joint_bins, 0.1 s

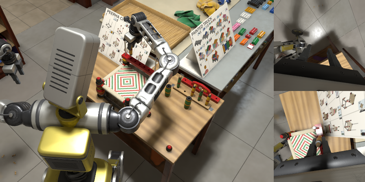R joints 107 35 -95 70 106 -85 -17, 570 -185 997, 16 21 -97, 80 -60 0, 18. L joints 130 83 -117 115 -80 99 -54, 349 379 942, 0 0 -100, 100 6 0, 54. Torso joints 318. Base. Camera -456 -288 1899, 62 4 -78, 7 -100 0

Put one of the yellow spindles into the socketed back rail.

127 128 126 129 128 130 128 0 128 128 128 128 128 128 128 125 128 128 128 128
